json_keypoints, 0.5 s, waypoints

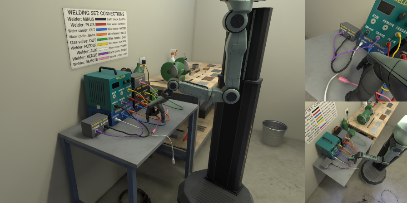R 337 -331 876, 15 18 -97, 30 -95 -13, 58, tips 19 4 148, 19 109 151, 8 52 90, -13 49 79. Base. Camera 1244 469 1480, -69 -63 -37, -67 74 0
{"arm": {"points": [319.4, -352.7, 992.2, 325.6, -293.8, 880.8, 348.7, -367.6, 870.4], "thumb": [19.4, 3.7, 148.4], "index": [19.5, 109.3, 150.8], "middle": [7.8, 52.2, 89.6], "ring": [-13.5, 48.6, 79.5]}, "base": [0.0, 0.0, 0.000]}

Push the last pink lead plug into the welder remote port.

{"arm": {"points": [319.8, -345.6, 949.1, 351.3, -294.8, 841.5, 379.1, -342.5, 841.2], "thumb": [21.6, 20.2, 131.9], "index": [19.5, 95.2, 139.9], "middle": [7.6, 52.9, 90.0], "ring": [-13.4, 48.8, 80.0]}, "base": [0.1, 0.0, 0.000]}
